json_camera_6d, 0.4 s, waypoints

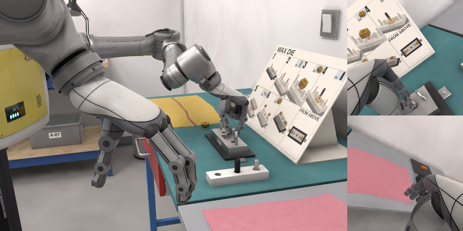R -42 87 472, 4 95 31, 96 5 -28, 104, tips 9 -10 133, 25 112 135, 7 113 135, -11 113 131. L 174 42 1026, 4 95 31, -98 9 -17, 0, tips 17 -39 134, 17 -62 135, 7 -48 68, -11 -46 60. Base. Camera 1278, -4 -95 -31
{"right": {"position": [-0.042, 0.087, 0.472], "rotation": [0.283, -0.309, 0.908, 0.958, 0.047, -0.283], "gripper": 0.104, "thumb": [0.009, -0.010, 0.133], "index": [0.025, 0.112, 0.135], "middle": [0.007, 0.113, 0.135], "ring": [-0.011, 0.113, 0.131]}, "left": {"position": [0.174, 0.042, 1.026], "rotation": [0.193, 0.294, -0.936, -0.981, 0.093, -0.172], "gripper": 0.000, "thumb": [0.017, -0.039, 0.134], "index": [0.017, -0.062, 0.135], "middle": [0.007, -0.048, 0.068], "ring": [-0.011, -0.046, 0.060]}, "base": [0.000, 0.000, 0.000]}

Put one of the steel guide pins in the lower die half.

{"right": {"position": [-0.042, 0.087, 0.472], "rotation": [0.283, -0.309, 0.908, 0.958, 0.046, -0.283], "gripper": 0.104, "thumb": [0.009, -0.010, 0.133], "index": [0.025, 0.112, 0.135], "middle": [0.007, 0.113, 0.135], "ring": [-0.011, 0.113, 0.131]}, "left": {"position": [0.175, 0.052, 1.029], "rotation": [0.193, 0.294, -0.936, -0.981, 0.094, -0.172], "gripper": 0.000, "thumb": [0.017, -0.050, 0.130], "index": [0.019, -0.051, 0.132], "middle": [0.007, -0.048, 0.068], "ring": [-0.011, -0.045, 0.061]}, "base": [0.000, 0.000, 0.000]}
